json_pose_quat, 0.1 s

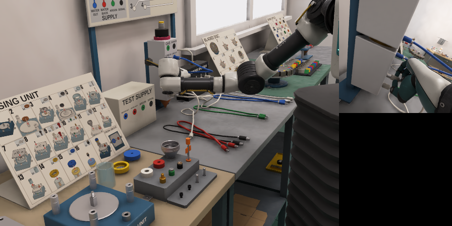R 403 -653 118, -3 -47 -88, -66 -65 37, 1, tips 18 35 106, 18 58 108, 7 45 62, -10 43 56, -22 41 51. Base. Camera 731 824 548, -18 -92 -34, -98 21 -4
{"arm": {"position": [0.403, -0.653, 0.118], "rotation": [0.233, 0.906, -0.347, 0.071], "gripper": 0.001, "thumb": [0.018, 0.035, 0.106], "index": [0.018, 0.058, 0.108], "middle": [0.007, 0.045, 0.062], "ring": [-0.010, 0.043, 0.056], "little": [-0.022, 0.041, 0.051]}, "base": [0.000, 0.000, 0.000]}

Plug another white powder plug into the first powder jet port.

{"arm": {"position": [0.407, -0.657, 0.119], "rotation": [0.233, 0.906, -0.346, 0.073], "gripper": 0.000, "thumb": [0.021, 0.056, 0.092], "index": [0.023, 0.036, 0.092], "ring": [-0.011, 0.042, 0.056], "little": [-0.021, 0.041, 0.051]}}
